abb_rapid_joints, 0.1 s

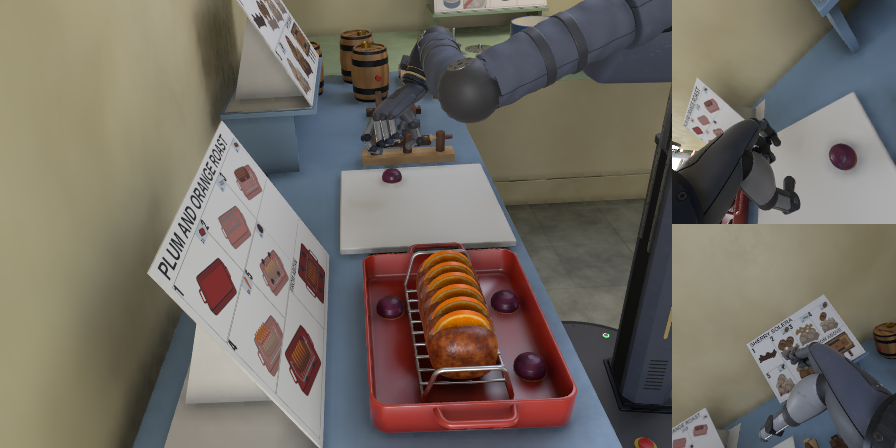R joints 38 67 -12 140 -125 59 -67, 480 -180 429, 42 84 -35, 90 -43 5, 96, tips 15 -12 123, 21 106 124, 4 106 125, -13 107 122, -28 104 102. L joints 69 24 -88 108 37 -115 99, 487 116 97, -12 24 -96, -88 -47 -1, 31, tips 16 -15 108, 16 -79 108, 6 -44 74, -9 -40 65, -22 -39 59. Torso joints 767. Base. Camera 412 1250 591, 15 -86 -50, -99 -14 -6
T_ROB_R: MoveAbsJ [37.6,67.0,-12.0,140.4,-124.7,58.8,-66.9], vmax, fine, tool0;
T_ROB_R: g_MoveTo 96.0;
T_ROB_R: Set_thumb [14.9,-12.0,123.1];
T_ROB_R: Set_index [21.1,105.6,124.2];
T_ROB_R: Set_middle [3.9,106.3,125.3];
T_ROB_R: Set_ring [-12.5,106.7,121.6];
T_ROB_R: Set_little [-28.1,104.4,102.2];
T_ROB_L: MoveAbsJ [68.8,23.8,-87.8,108.2,37.2,-115.1,99.5], vmax, fine, tool0;
T_ROB_L: g_MoveTo 30.9;
T_ROB_L: Set_thumb [16.1,-15.3,107.6];
T_ROB_L: Set_index [16.1,-78.8,107.9];
T_ROB_L: Set_middle [6.1,-43.6,73.9];
T_ROB_L: Set_ring [-9.4,-39.8,65.4];
T_ROB_L: Set_little [-21.6,-39.1,59.1];
Set_torso [766.7];
Set_base [0.0,0.0,0.0];

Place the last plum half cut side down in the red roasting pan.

T_ROB_R: MoveAbsJ [37.7,67.0,-12.0,140.4,-124.6,58.8,-66.9], vmax, fine, tool0;
T_ROB_L: MoveAbsJ [72.4,16.9,-92.6,99.5,44.7,-115.0,110.3], vmax, fine, tool0;
T_ROB_L: g_MoveTo 31.2;
T_ROB_L: Set_thumb [15.3,-15.7,107.2];
T_ROB_L: Set_index [16.0,-79.0,107.9];
T_ROB_L: Set_middle [6.1,-43.6,74.0];
T_ROB_L: Set_ring [-9.4,-39.7,65.0];
T_ROB_L: Set_little [-21.3,-39.0,58.8];
Set_base [0.1,0.0,0.0];
